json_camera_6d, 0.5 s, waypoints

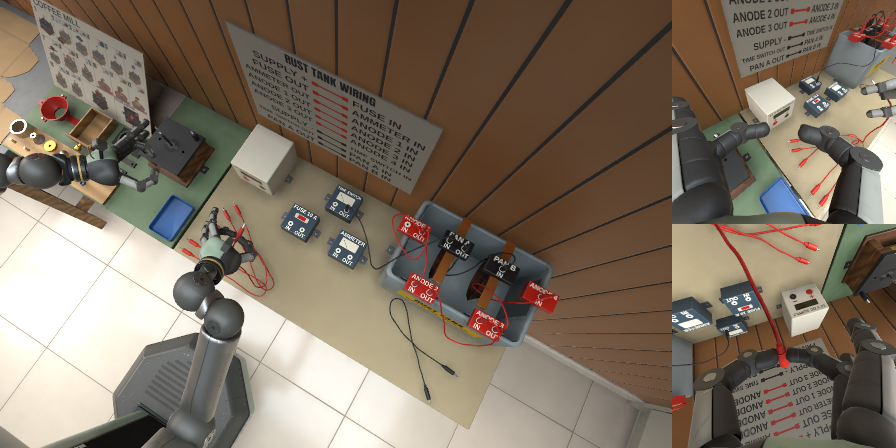R -240 27 983, 15 -44 89, -84 -53 -12, 6, tips 0 -15 127, 23 76 146, 0 9 131, -23 76 145. L -435 -148 980, 86 -15 49, 31 91 -27, 29, tips 0 24 129, 23 -102 130, 0 -23 131, -23 -101 131. Base. Camera 1969, -1 -27 -96
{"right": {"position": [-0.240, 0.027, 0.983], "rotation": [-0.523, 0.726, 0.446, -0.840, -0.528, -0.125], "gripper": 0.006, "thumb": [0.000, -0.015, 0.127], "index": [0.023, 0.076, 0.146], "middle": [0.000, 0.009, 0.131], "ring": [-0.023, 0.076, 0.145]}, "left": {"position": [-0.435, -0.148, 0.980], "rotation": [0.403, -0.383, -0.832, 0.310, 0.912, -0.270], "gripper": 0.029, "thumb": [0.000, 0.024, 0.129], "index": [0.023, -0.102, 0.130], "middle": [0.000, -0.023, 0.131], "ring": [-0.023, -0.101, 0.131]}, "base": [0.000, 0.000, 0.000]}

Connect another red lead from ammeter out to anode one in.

{"right": {"position": [-0.187, 0.022, 0.902], "rotation": [-0.723, 0.417, 0.551, -0.628, -0.729, -0.272], "gripper": 0.000, "thumb": [0.000, -0.008, 0.124], "index": [0.023, 0.077, 0.145], "middle": [0.000, -0.003, 0.124], "ring": [-0.023, 0.077, 0.145]}, "left": {"position": [-0.425, -0.132, 0.976], "rotation": [0.401, -0.383, -0.832, 0.312, 0.911, -0.269], "gripper": 0.029, "thumb": [0.000, 0.024, 0.129], "index": [0.023, -0.103, 0.129], "middle": [0.000, -0.023, 0.131], "ring": [-0.023, -0.103, 0.128]}, "base": [0.000, 0.000, 0.000]}
